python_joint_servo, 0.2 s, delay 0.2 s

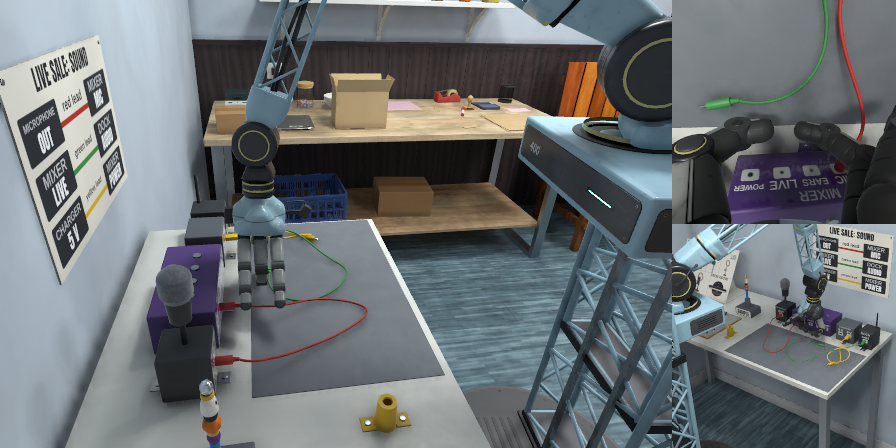R joints 24 55 16 108 -17 20 -98, 663 -86 38, 0 13 -99, -15 98 13, 21, tips 0 -23 158, 30 123 159, 0 21 160, -30 125 157. Torso joints 621. Base. Camera 543 669 572, -4 -88 -48, -100 2 3
arm.servo_j([0.420, 0.967, 0.275, 1.883, -0.295, 0.355, -1.704])
arm.gripper.move(0.021)
arm.move_thumb(0.000, -0.023, 0.158)
arm.move_index(0.030, 0.123, 0.159)
arm.move_middle(0.000, 0.021, 0.160)
arm.move_ring(-0.030, 0.125, 0.157)
torso.move(0.621)
base.move(0.000, 0.000, 0.000)

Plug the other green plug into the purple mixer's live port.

arm.servo_j([0.414, 0.973, 0.275, 1.869, -0.306, 0.383, -1.692])
arm.gripper.move(0.020)
arm.move_index(0.030, 0.125, 0.157)
base.move(0.000, 0.000, 0.001)
